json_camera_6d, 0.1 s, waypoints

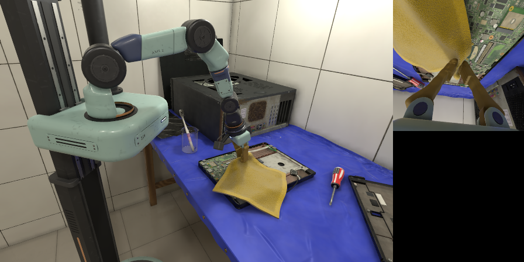R 161 89 746, 29 78 55, -40 -43 81, 4. Camera 1235, 1 -90 -44
{"arm": {"position": [0.161, 0.089, 0.746], "rotation": [-0.870, 0.457, -0.182, -0.396, -0.430, 0.812], "gripper": 0.004}}

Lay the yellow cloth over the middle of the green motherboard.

{"arm": {"position": [0.130, 0.074, 0.812], "rotation": [-0.832, 0.492, -0.255, -0.486, -0.427, 0.762], "gripper": 0.002}}
